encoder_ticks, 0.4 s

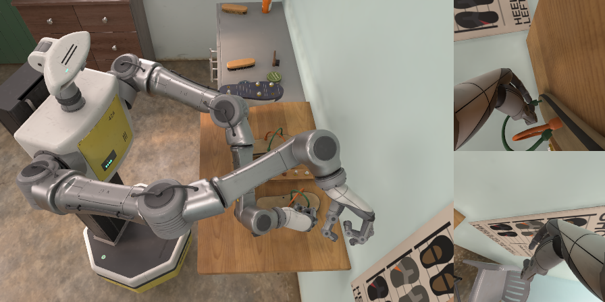R joints 104 26 -79 52 54 -89 27, 855 -148 353, 5 -64 -77, 100 8 0, 13, tips 16 30 122, 18 71 123, 7 47 80, -11 44 71. L joints 96 13 -120 71 48 -83 61, 795 66 52, 22 85 -47, -97 25 -1, 0, tips 18 -38 123, 19 -59 123, 7 -49 67, -11 -47 60. Torso joints 656. Base. Camera 690 -472 1063, -19 55 -81, 95 32 0
3230,2344,1145,2642,2658,1041,2357,13,16,30,122,18,71,123,7,47,80,-11,44,71,3138,2194,687,2858,2589,1101,2742,0,18,-38,123,19,-59,123,7,-49,67,-11,-47,60,656,0,0,2048

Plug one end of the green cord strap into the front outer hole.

3231,2342,1145,2639,2659,1042,2355,13,16,30,122,18,72,124,7,47,80,-11,43,70,3120,2195,703,2848,2568,1094,2734,1,19,-52,117,21,-47,117,7,-49,67,-11,-47,60,655,0,0,2048
